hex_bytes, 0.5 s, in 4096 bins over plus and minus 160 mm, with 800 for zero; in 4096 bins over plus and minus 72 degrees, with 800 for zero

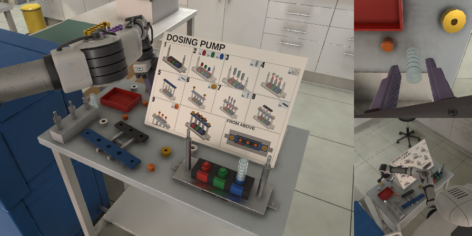R -91 526 860, 18 98 -5, 23 1 97, 36. Base. Camera 579, -1 61 79, 100 1 0

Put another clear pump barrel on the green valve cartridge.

7FB7FD819800800800E6D800800800
